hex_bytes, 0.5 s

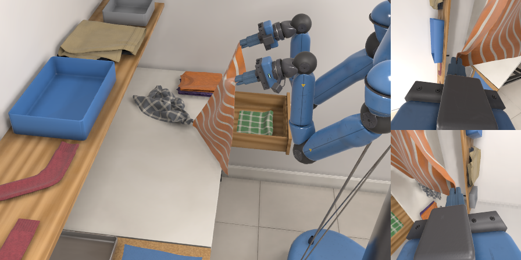R 198 843 1619, -91 40 6, -40 -91 2, 2. L 163 844 1359, -90 41 18, 40 91 -8, 2. Base. Camera 2083, 1 62 79, 100 -2 0

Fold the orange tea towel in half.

6CA80C816800800800FFF92E7D68547FA81680DFFF7858EA819
